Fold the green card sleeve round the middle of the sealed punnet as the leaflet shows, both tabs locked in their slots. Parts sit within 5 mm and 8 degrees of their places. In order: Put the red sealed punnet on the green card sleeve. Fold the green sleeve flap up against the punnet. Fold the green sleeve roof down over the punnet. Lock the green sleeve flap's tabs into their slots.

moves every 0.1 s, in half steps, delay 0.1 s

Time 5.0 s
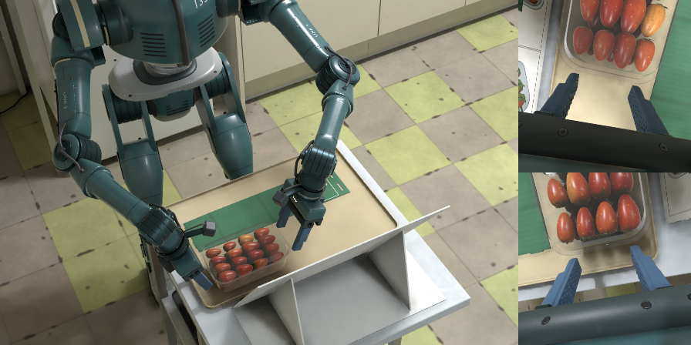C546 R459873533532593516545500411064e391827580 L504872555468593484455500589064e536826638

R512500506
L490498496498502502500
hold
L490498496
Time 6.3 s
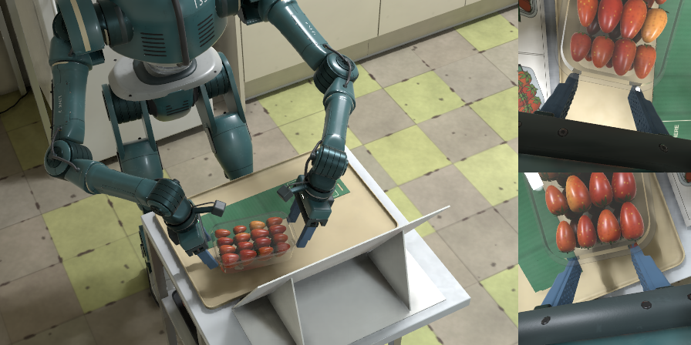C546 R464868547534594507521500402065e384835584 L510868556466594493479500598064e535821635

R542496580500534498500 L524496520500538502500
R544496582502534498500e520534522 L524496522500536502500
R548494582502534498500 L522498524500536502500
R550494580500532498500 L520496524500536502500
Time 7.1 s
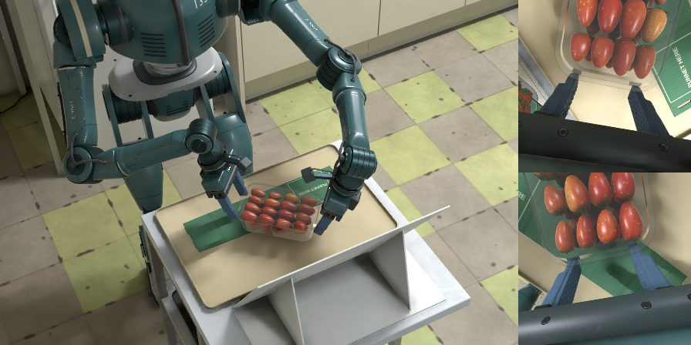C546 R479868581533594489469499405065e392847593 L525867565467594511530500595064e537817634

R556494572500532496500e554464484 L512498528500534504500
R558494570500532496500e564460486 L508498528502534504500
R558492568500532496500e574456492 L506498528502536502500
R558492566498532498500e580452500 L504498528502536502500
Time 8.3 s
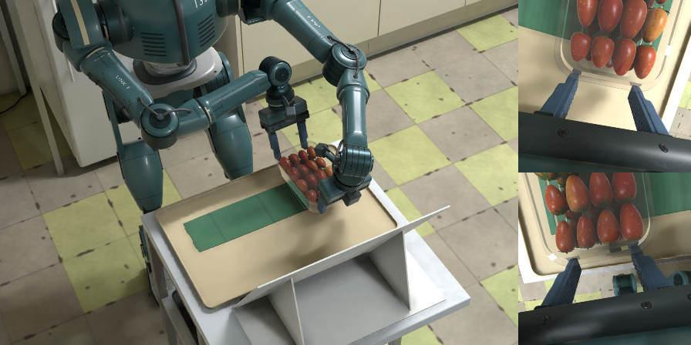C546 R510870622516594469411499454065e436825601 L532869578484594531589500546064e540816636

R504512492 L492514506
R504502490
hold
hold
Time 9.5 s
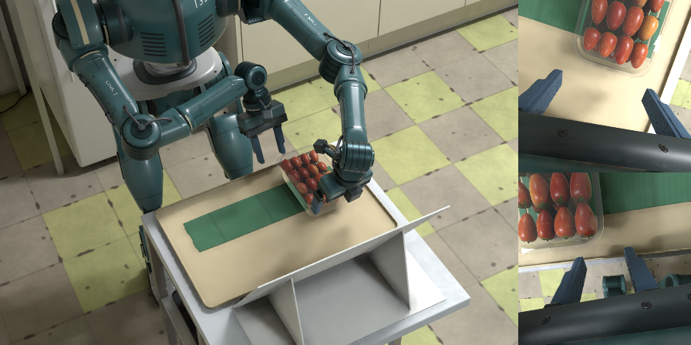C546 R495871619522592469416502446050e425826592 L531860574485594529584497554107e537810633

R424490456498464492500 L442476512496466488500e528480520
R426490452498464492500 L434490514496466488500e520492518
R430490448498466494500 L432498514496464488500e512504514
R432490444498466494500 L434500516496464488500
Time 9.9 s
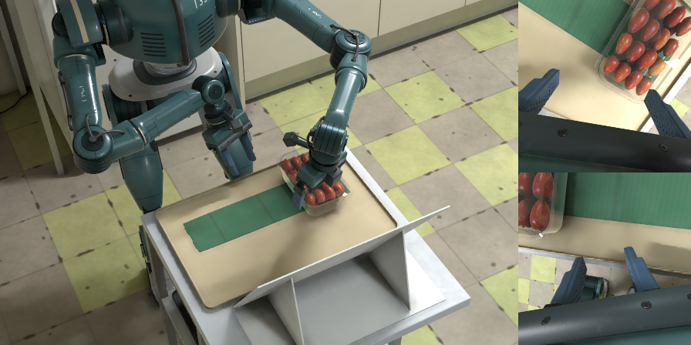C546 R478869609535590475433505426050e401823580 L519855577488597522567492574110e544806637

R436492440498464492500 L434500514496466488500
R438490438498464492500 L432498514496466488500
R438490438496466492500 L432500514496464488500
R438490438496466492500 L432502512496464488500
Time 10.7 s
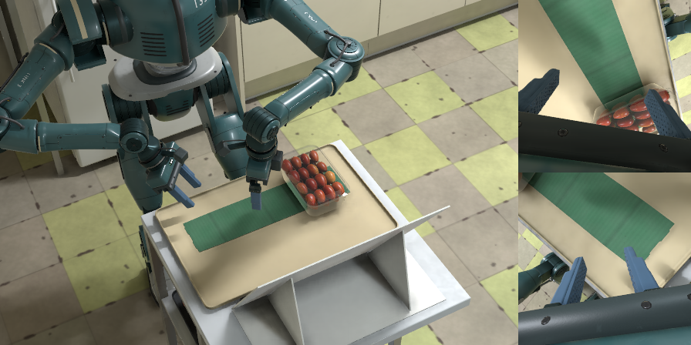C546 R450865582554584496482507402050e348809584 L489857581498599511518490598110e539809634

R438490438496464492500 L442528480496464488500
R438492438496464492500 L444528476496466488500
R438492438498464492500 L444530476494466488500
R440492438498464492500 L444530476494466486500
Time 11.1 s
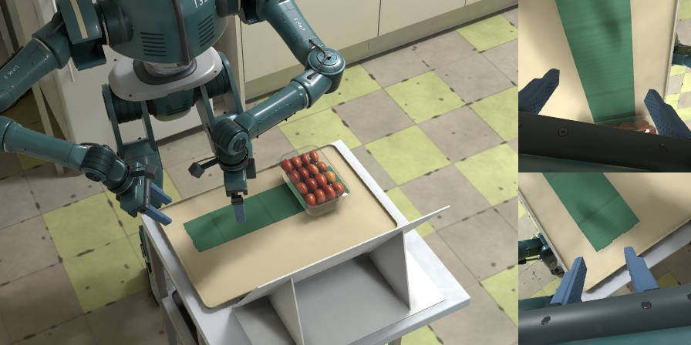C546 R437862568558581509508505400050e336806591 L476863577505599509490492599110e528811627

R440492440496464492500 L444530474496466486500
R442490442496464494500 L446530474494466488500
R446492446498466494500 L450526476494468490500
R454494454498472494500e516496486 L458522480496474490500
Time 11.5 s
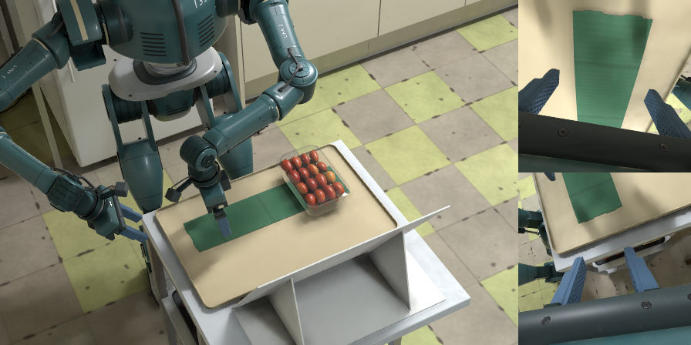C546 R424860555559578523535502406050e335807592 L464870571513599508464497593110e512813621

R472496474498484496500e510498492 L474514488498486494500
Re504498496 L492504498498496498500
hold
hold
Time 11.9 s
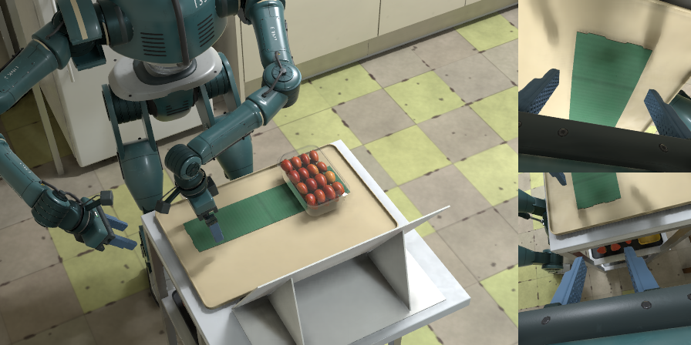C546 R419859550558576529544500410050e337806591 L460872570516598508455500589110e503814619

L502522502
L504544506
L504544504
L502532502
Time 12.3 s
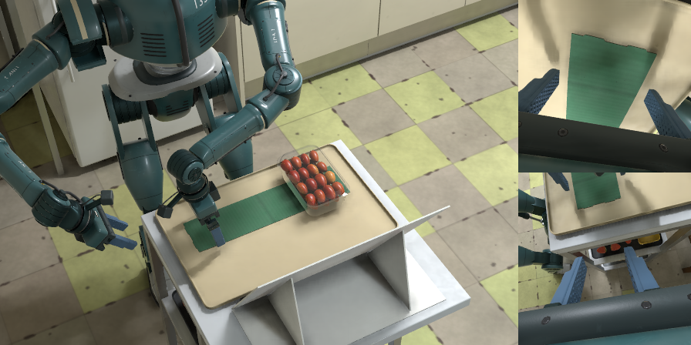C546 R419859550558576528544500410050e337806591 L460878570516598508455500589110e504816619

hold
hold
L500506500500500500494
hold
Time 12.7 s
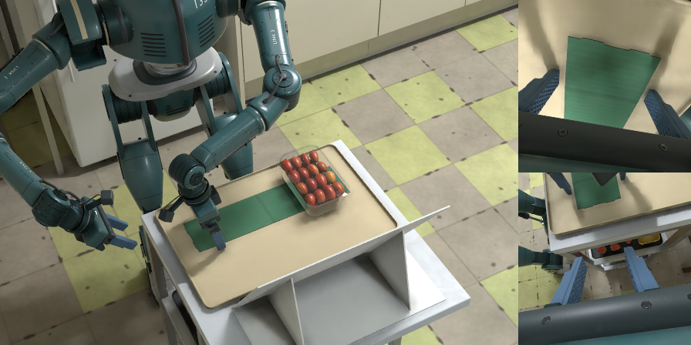C546 R419859551558576528544500410050e337806591 L460880570515599508455500590110e504818620

hold
L500506500500500500494
hold
L500506502500500500494
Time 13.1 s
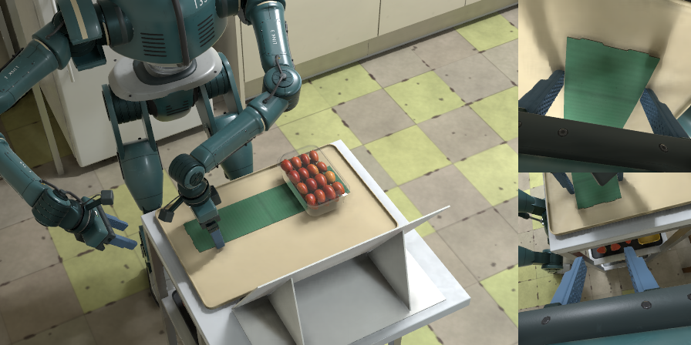C546 R419859551558576528544500410050e337806591 L460880570515599508456500590098e503818620

hold
L502506502500500498494
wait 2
R514498504 L502484502496500506500
R528496512 L504462502492500512500
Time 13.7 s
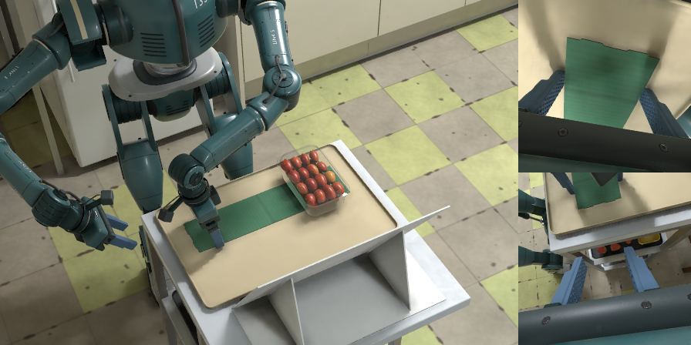C546 R419859551558576528544500410050e337806591 L460880570515599508456500590097e503818620

R550490524500498498500 L508438504490498520500
R566486532 L512426506488498528500
R580486538502500498500 L520424510486498532500
R586484542 L524426512484498532500
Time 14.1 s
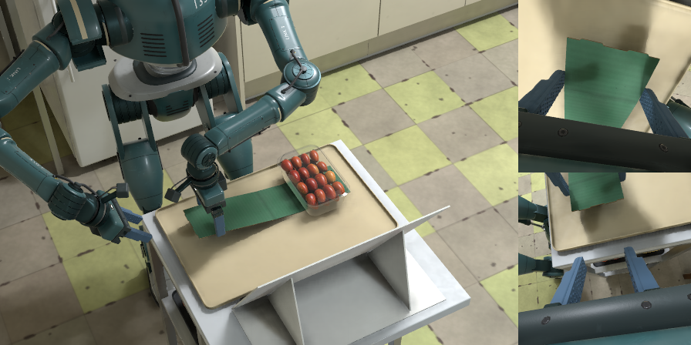C546 R429858555558576529545500411050e340807588 L462868571500600500456500590097e517815622

R588482544502500496500 L530430516486498530500
R590482544 L534432518486500528500
R592484546500500496500 L538438518488500524500
R594482546500500496500e556494474 L542442520490498522500
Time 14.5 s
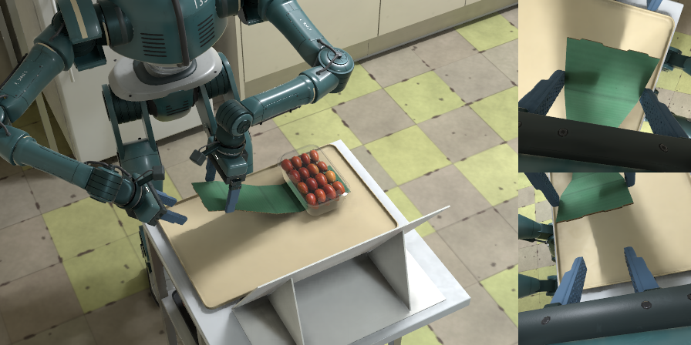C546 R448854565560574530545500410050e349807583 L468852574476596488456500590097e535813631

R594482546502500496500e562490474 L544448522492500520500
R592482546502500496500 L548452526492500518500
R592482546 L554456528492498516500
R592478544500500496500 L560458528494498516500
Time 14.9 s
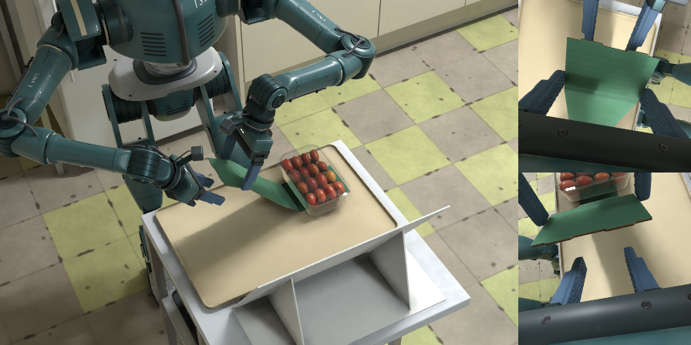C546 R469850575561573531545500411050e362806578 L478840579461590480456501590097e547813643

R592478544502500496500 L564464532494500514500
R590478544 L570468534496500512500
R588476542 L578474538496498510500
R586478542 L586482542496498508513
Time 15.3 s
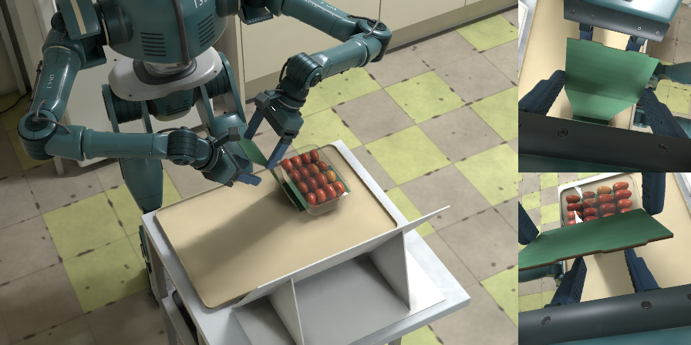C546 R489846585563571532545500411050e379805574 L492831586451584476456500590097e558813657

R578482538 L590492546498498506500
R570486534e566482506 L592500546
R566498532 L590512544502500500500
R566512532 L590524544502500498500
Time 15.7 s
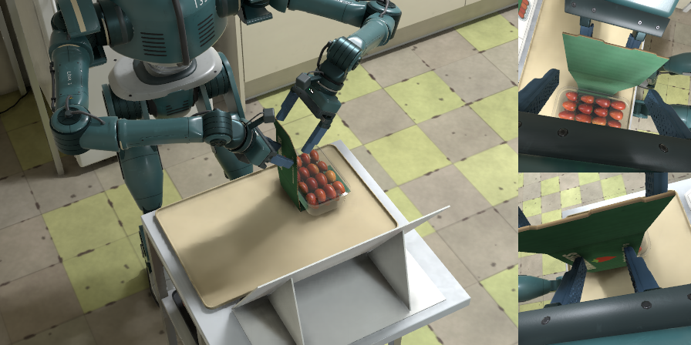C546 R506842593562571532545500411050e396802575 L511829596447581473455501589110e565812676

R562528532 L586538544504500494500
R556536528 L582550542506500492500
R542542522 L576562538506500492500
R532544516 L568572536504500492500
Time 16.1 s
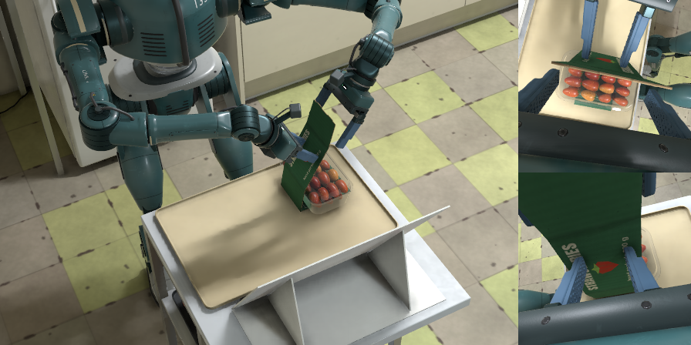C546 R520847600562571532545500411050e410804578 L530837605450583475455500589110e567810691

R522544512 L554576530502500494500
R516542508 L542574522502500494500
R510534504 L526564512
R506526502 L514550508502500498500
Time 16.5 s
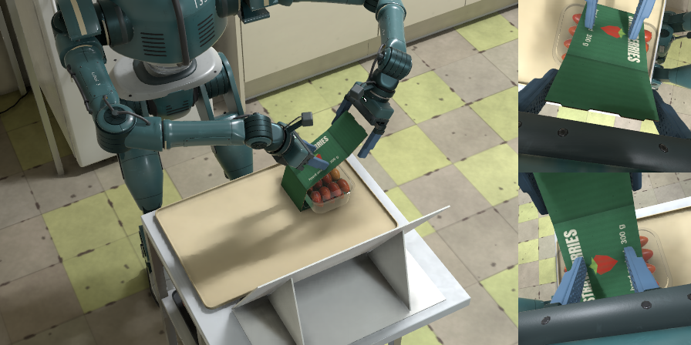C546 R525856603563571532545500411050e416809582 L543853612454586477455500589110e567810699

R502514500 L506528504
hold
hold
hold
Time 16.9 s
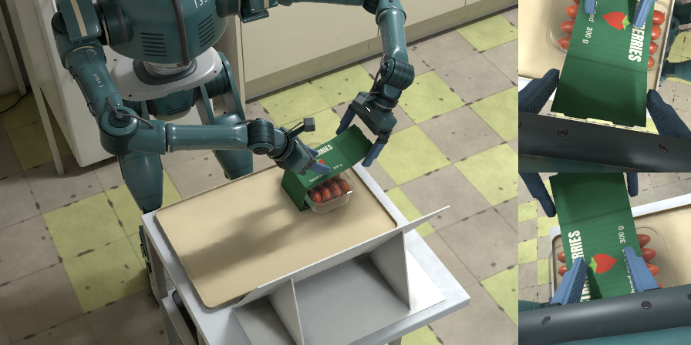C546 R526859603563571531545500411050e417811582 L545860612455586477455500589110e567811700

hold
L516490504500500500497
L530482510
L522484508500500500497
hold
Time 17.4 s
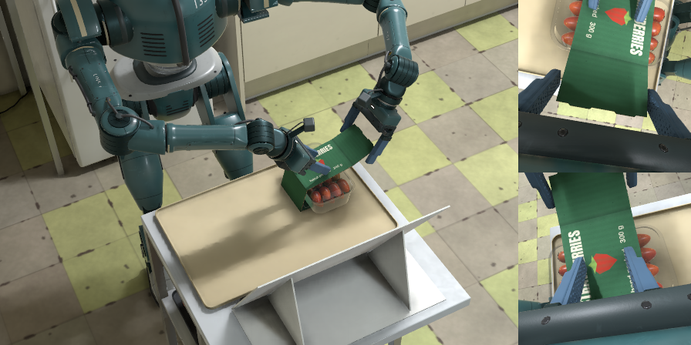C546 R526859603563571531545500411050e417811582 L548858613455586477455500589107e567810701

L500500500500500500497
hold
L500502500500500500497
hold
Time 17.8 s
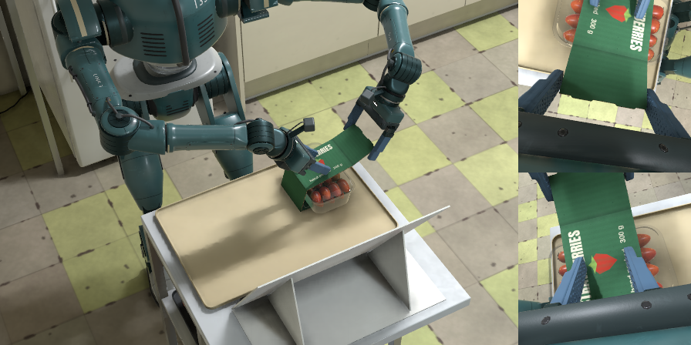C546 R526859603563571531545500411050e417811582 L549857614455586477455500589101e567810701

L500500498500500500497
hold
hold
R496500500
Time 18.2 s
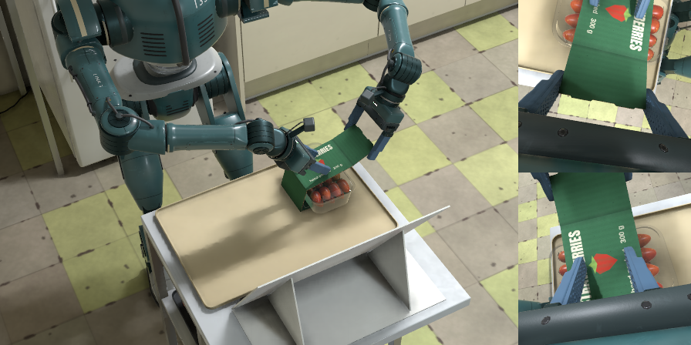C546 R526859603563571531545500411050e417811582 L549857614455586478455500590096e567810701

R480500490 L496506498
R462498480 L490514494
R450498474 L486518492
R446498472 L486518494
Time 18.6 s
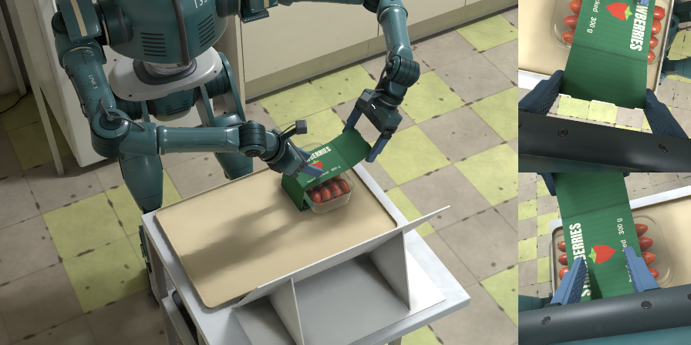C546 R520859601563571531545500410050e412811580 L547859613455586478456500590096e567811700

R444498472 L488516494
R444500474500500500500 L492516496498500504500
R448508476 L496514498496500506500
R456518478 L500514500496498508500
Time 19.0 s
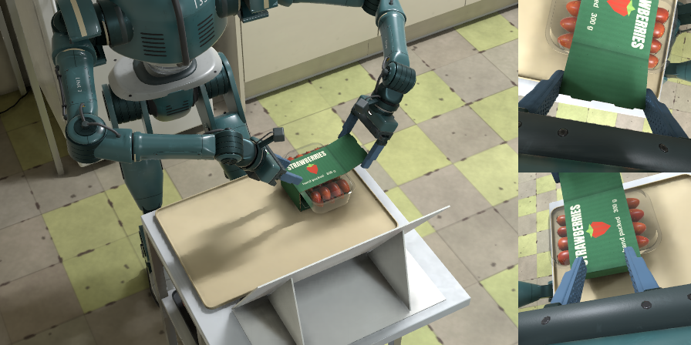C546 R508859594563571531544500410050e400811577 L545862612453585477455500590096e567812700

R474532488 L500516500496498508500
R494542498 L498520500494500508500
R506534502 L496528498494500510500
R510516504 L488534494496500512500
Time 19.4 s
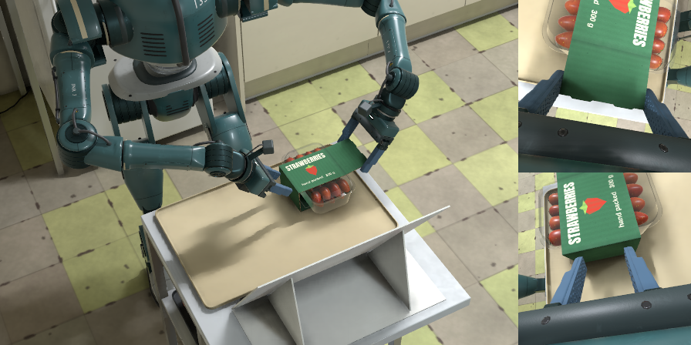C546 R504866592563571531545500410050e394815577 L545866612448581473455500589096e566813701

L474538488494500512500
L464538482494500512500
L460526482496500510500
L466514484496500508500
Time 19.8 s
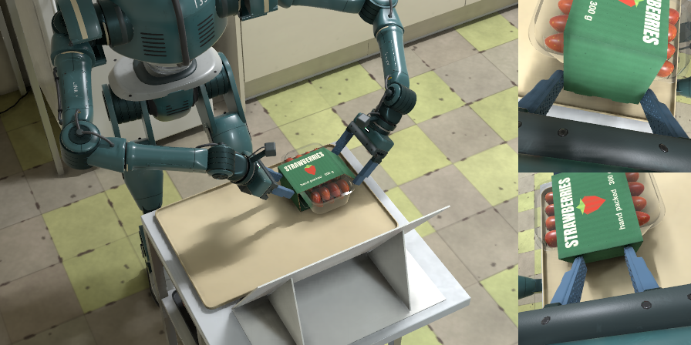C546 R505867593563571531545500410050e396816577 L539874609441575470455500589097e565818699

L480506490
hold
hold
hold
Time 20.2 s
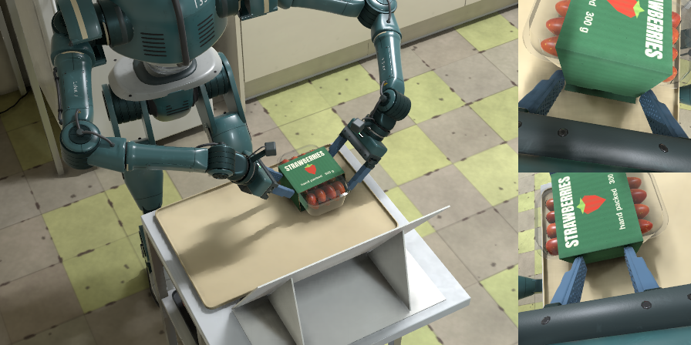C546 R505867593563571531545500410050e396816577 L536875607439573469455500589096e565820698

R506500502 L498502500496500506494
R510500504 L496504500492500514500
L496508498492500518500
R504500504 L494508498492500516500
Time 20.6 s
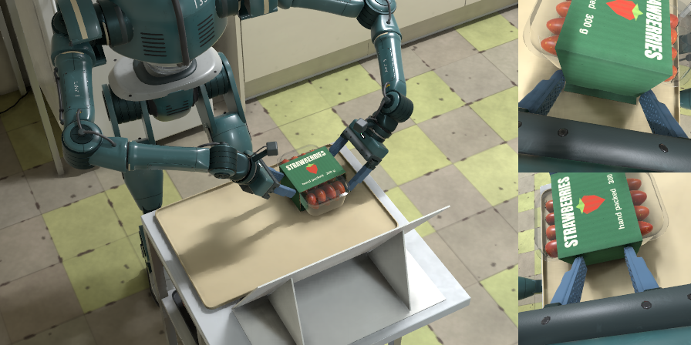C546 R506867593563571531545500411050e397816577 L536876607434567467455500589096e564821698

R502500502 L496506500494500510500
L498506500
L498504500498500502500
L496504498498500504500
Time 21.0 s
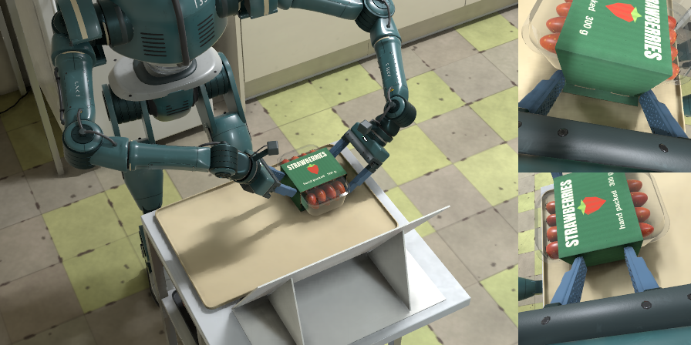C546 R506867593563571531545500411050e397816577 L535877607430562464455500589096e564824698

L494504498496500506500
L494504498496500506500
L496506498500500500500
L498506500502500496500
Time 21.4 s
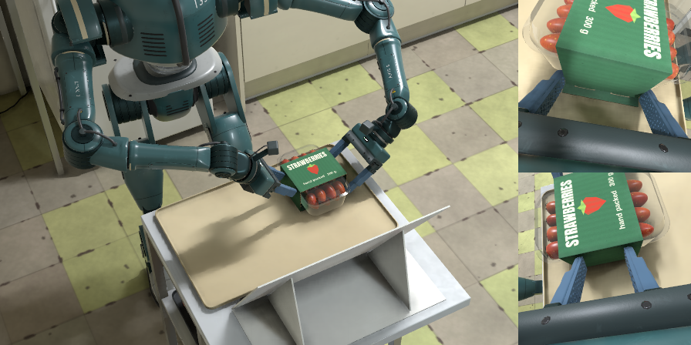C546 R506867593563571531545500411050e397816577 L535877607428558463455500589096e563825698

L498508500502500496500
hold
hold
L498504500502500496500
L498502500502500494512
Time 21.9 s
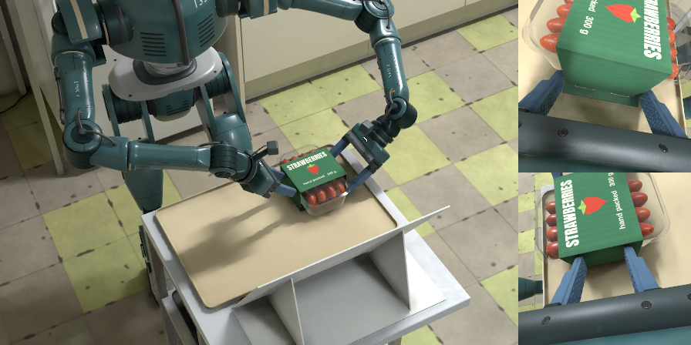C546 R506867593563571531545500410050e397816577 L535877607428560464455500589096e563824698

hold
hold
L502498500
R498500498 L504496502
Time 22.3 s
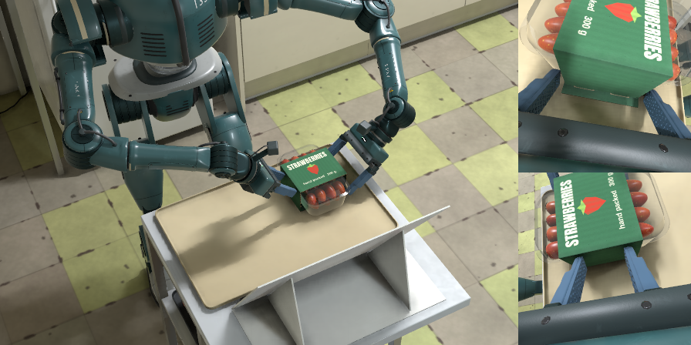C546 R506867593563571531545500410050e397816577 L535877607430562464455500589108e564824698

R486494492 L512484506504500496500
R474486488 L522468510506500490500
R468468484e468474490 L530450512508500484500
R466454482 L532434514510500480500
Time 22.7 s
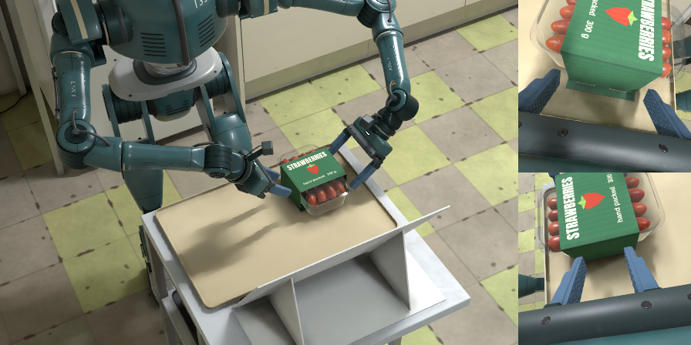C546 R502865592563571531544500410050e394815577 L538872608433566466455500589108e564821699

R468444482 L530426514512500478500
R468442484 L528424514512502478500
R472448486 L524432512510502480500
R478456488 L520444508508500484500
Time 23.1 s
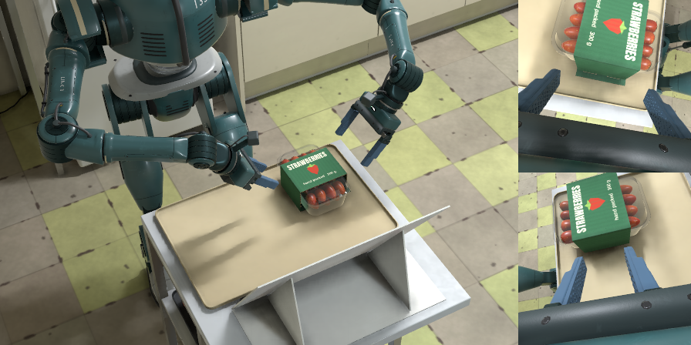C546 R495853588563571531544500410050e386808575 L545856612445579473455500590108e567812701

R488474494 L512468504504500492500
L504488502
hold
L500500500500500500500
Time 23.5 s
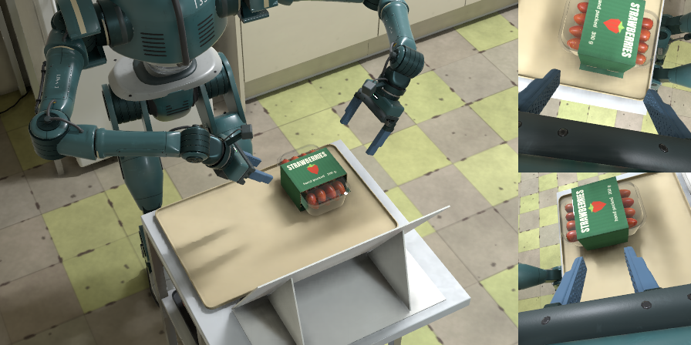C546 R493848587563571531545500410050e383805574 L547850613450583475455500589108e567810701

hold
hold
hold
hold
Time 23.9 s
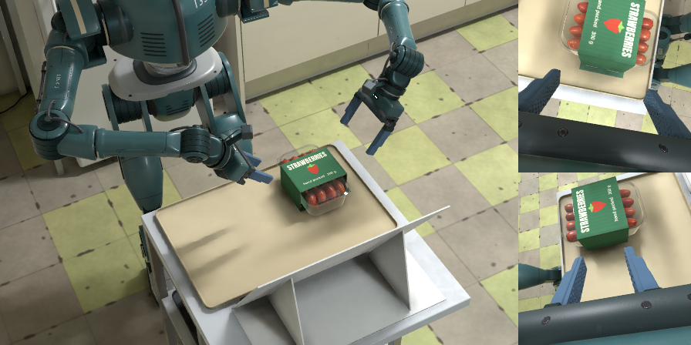C546 R493848587563571531545500410050e383805574 L547850613450583475455500589108e567810701

hold
hold
